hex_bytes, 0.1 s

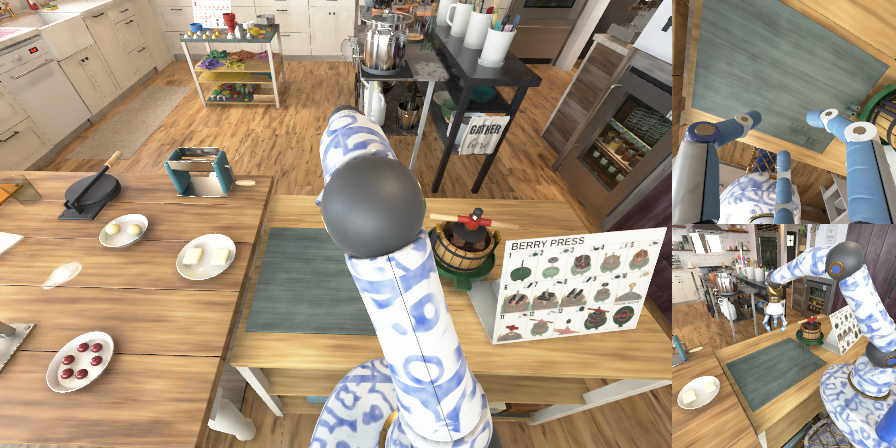R 20 526 510, 0 100 1, 99 0 -13, 59, tips 0 -37 147, 33 19 147, -33 19 147. Base. Camera 796, 0 74 68, 100 0 0

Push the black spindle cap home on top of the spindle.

7EE7CA8077F48047EB94E800800800800800800800800800800800800
